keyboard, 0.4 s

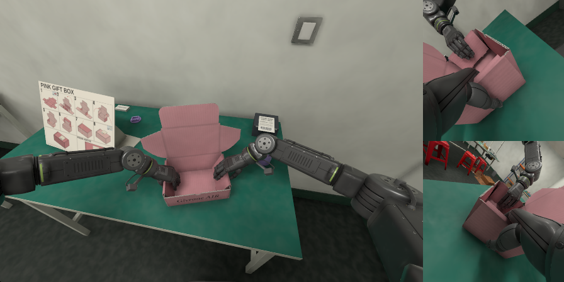R 68 557 347, -13 99 -2, -98 -13 -12, 46, tips 10 30 105, 13 85 105, 4 92 108, -13 90 103, -23 91 84. L -161 579 320, -5 100 1, -99 -5 -11, 21, tips 12 -26 107, 19 -60 109, 1 -59 110, -12 -57 103, -25 -54 92. Base. Camera 602, 0 71 70, 100 0 0

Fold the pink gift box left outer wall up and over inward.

R> x2 thumb -1 1 -1 index 1 7 -3 middle -1 -1 -1 ring 0 1 0 little -7 -3 1 L> x15 middle -1 0 0
